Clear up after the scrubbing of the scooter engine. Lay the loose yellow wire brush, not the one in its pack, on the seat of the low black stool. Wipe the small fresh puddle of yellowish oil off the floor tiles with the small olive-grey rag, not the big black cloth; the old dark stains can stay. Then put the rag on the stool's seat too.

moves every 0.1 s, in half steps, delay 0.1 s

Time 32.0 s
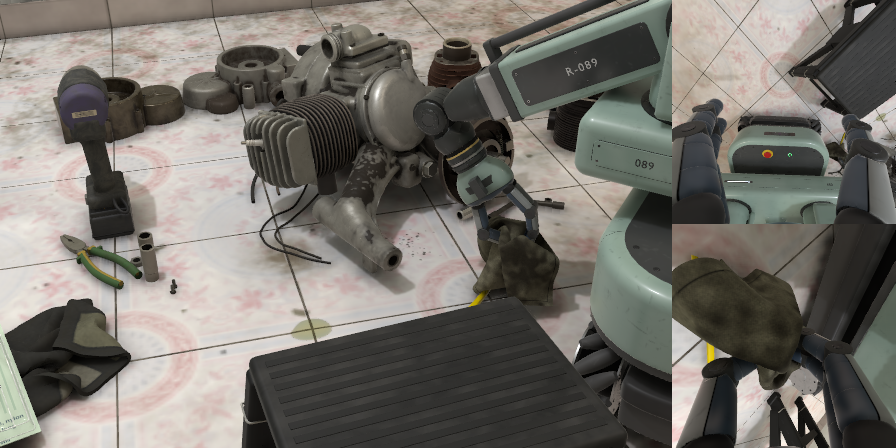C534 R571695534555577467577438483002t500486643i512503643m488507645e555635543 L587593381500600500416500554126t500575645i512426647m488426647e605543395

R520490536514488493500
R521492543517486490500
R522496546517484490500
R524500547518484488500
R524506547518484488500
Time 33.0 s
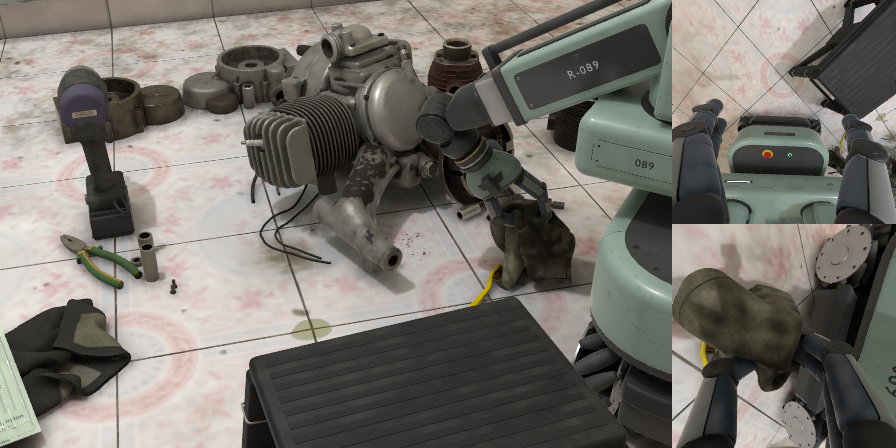C534 R579697551568573494572432484002t500486643i512504644m488507645e556638543 L587593381500600500416500554126t500575645i512426647m488426647e605543395

hold
hold
hold
hold
hold
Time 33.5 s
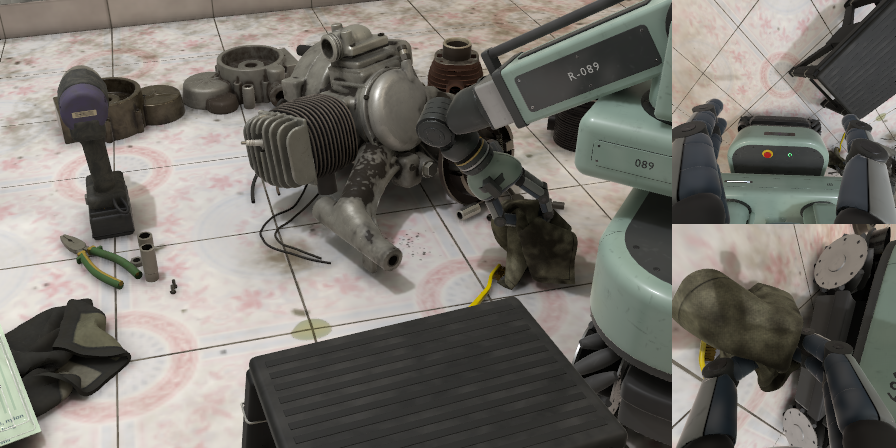C534 R580697552569572496571431484002t500486643i512504644m488507645e556639543 L587593381500600500416500554126t500575645i512426647m488426647e605543395

hold
hold
R490508504501498503500
R478516511500498504500
R465526518501498507500
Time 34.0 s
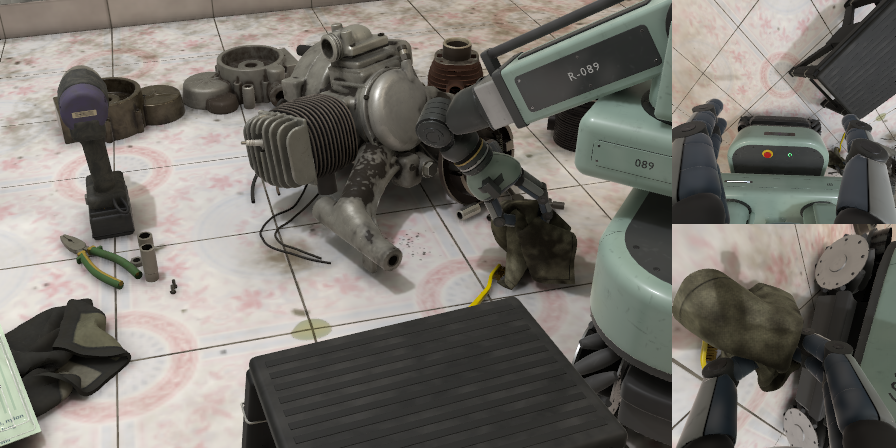C534 R579698552569573496571432484002t500486643i512504644m488507645e556639543 L587593381500600500416500554126t500575645i512426647m488426647e605543395

R456530523501500507500
R448524526501500507500
R441516528
R438508531500500504500
R438504531500500504500
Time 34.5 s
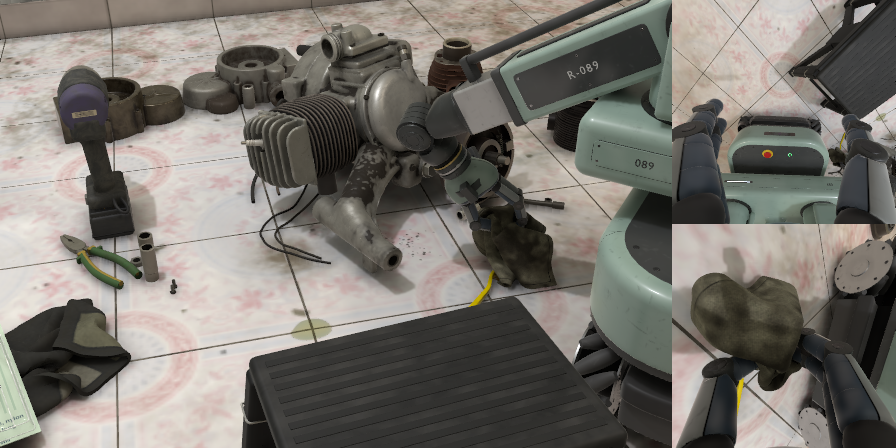C534 R568703558565576497574435484002t500486643i512504644m488507645e546643548 L587593381500600500416500554126t500575645i512426647m488426647e605543395

R443502528500500506500
R451500523
R468500515
hold
hold
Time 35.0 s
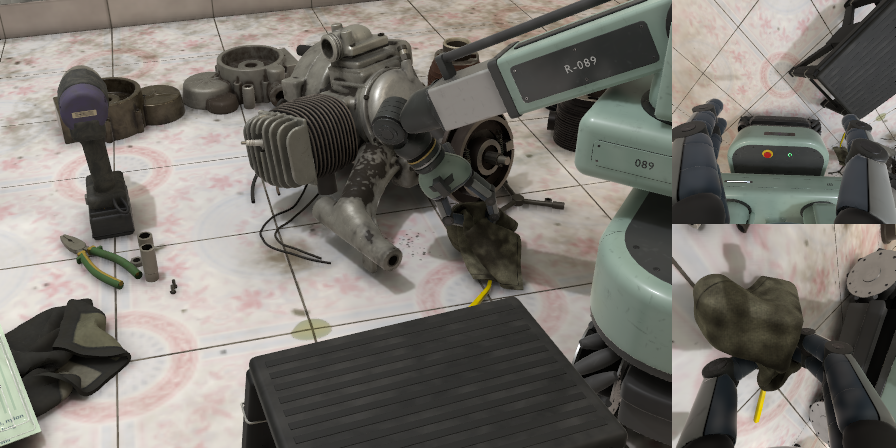C534 R559704562564577496576437484002t500486643i512504644m488507645e539644553 L587593381500600500416500554126t500575645i512426647m488426647e605543395

hold
hold
hold
R488506504497498503500
R477516508494496504500
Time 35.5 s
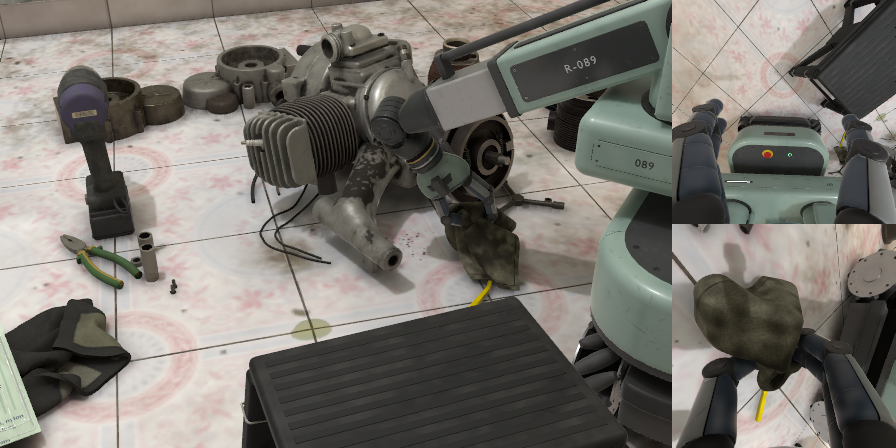C534 R559704562563577496576437484002t500486643i512504644m488507645e539644553 L587593381500600500416500554126t500575645i512426647m488426647e605543395

R464524513492492508500
R457526515490490509500
R457522515488488513500
R459518511488486513500t500522489
R464512509490488513500i500485492m500480491
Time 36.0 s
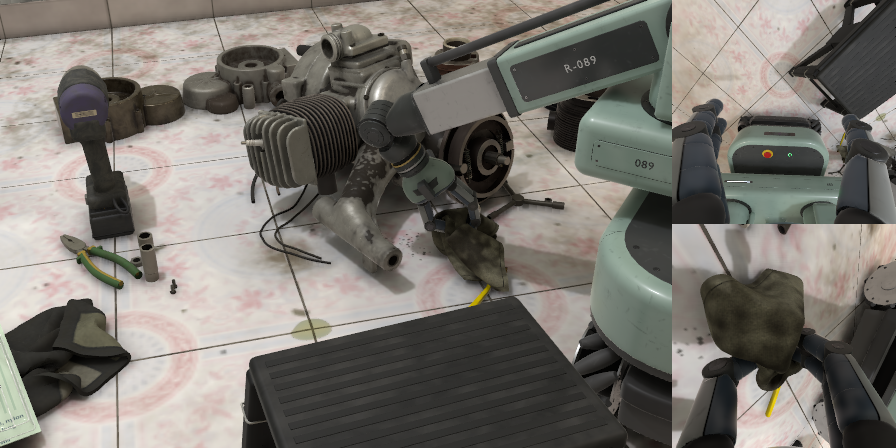C534 R552709565559580495580440493002t500486643i512504644m488507645e534647556 L587593381500600500416500554126t500575645i512426647m488426647e605543395

R469508507491488511500
R481504505
hold
Rt500523488
hold
